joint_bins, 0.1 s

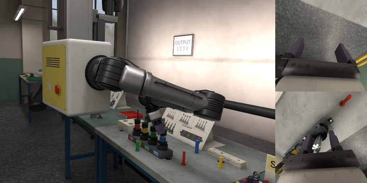R joints 71 33 -94 131 53 -106 135, 385 -128 129, 30 -23 -93, -63 -78 0, 46. L joints -20 53 12 144 60 -110 38, 257 369 118, 0 0 -100, 0 -100 0, 94. Torso joints 350. Base. Camera -395 -918 458, 62 78 -13, 78 -62 4

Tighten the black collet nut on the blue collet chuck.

132 137 122 135 119 146 90 125 128 128 128 128 128 128 128 255 128 128 128 128
